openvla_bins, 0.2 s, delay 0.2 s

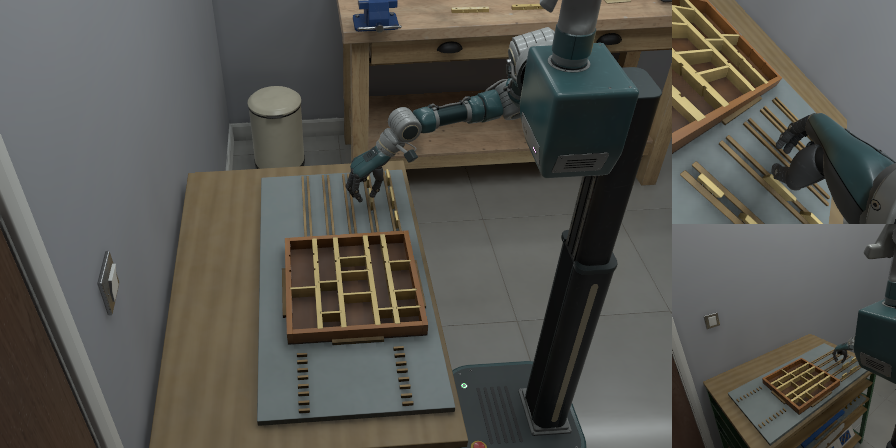R 81 -80 1968, 0 76 65, -96 18 -21, 22, tips 15 28 124, 24 65 125, 7 66 125, -10 40 66, -21 39 59. Base. Camera 2147, -2 -75 -66

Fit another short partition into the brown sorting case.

130 128 137 129 134 134 60 128 128 128 128 128 128 128 128 128 128 128 128 128 128 128 128 128 128
